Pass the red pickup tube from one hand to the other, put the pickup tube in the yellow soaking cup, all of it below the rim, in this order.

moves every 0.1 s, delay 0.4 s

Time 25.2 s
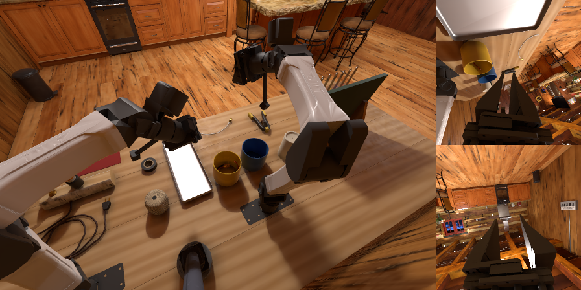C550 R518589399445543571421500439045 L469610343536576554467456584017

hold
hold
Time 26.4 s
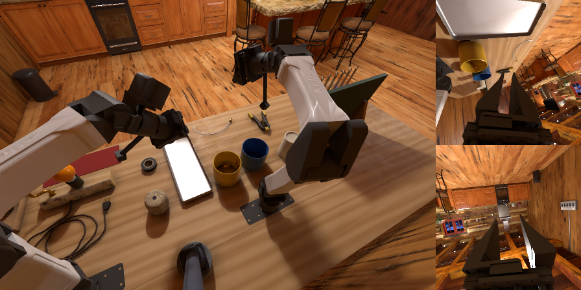C550 R518589399445543571421500439045 L463607341535576554461459583017

done
